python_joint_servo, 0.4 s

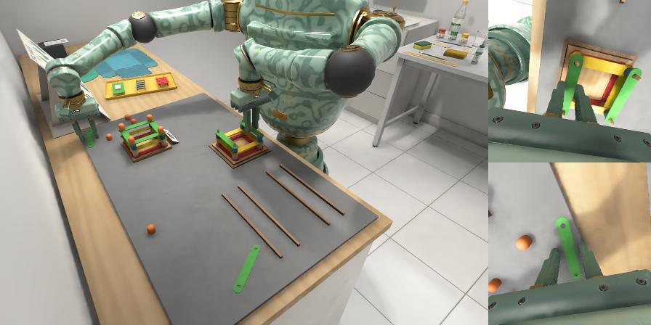R joints 98 42 -109 45 -103 89 -86, 611 -454 23, 0 0 -100, 88 -48 0, 33. L joints 103 12 -99 121 118 -98 31, 326 1 78, -1 1 -100, 95 -31 -1, 17. Torso joints 280. Base. Camera 941 446 550, -61 -48 -63, -60 80 -2
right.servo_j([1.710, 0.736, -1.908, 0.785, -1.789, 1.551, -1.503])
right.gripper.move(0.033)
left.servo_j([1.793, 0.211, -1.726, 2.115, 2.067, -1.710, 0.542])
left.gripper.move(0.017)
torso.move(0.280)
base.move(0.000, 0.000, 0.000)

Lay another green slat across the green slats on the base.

right.servo_j([1.706, 0.730, -1.911, 0.776, -1.790, 1.552, -1.510])
left.servo_j([1.787, 0.211, -1.729, 2.111, 2.060, -1.710, 0.535])
left.gripper.move(0.009)
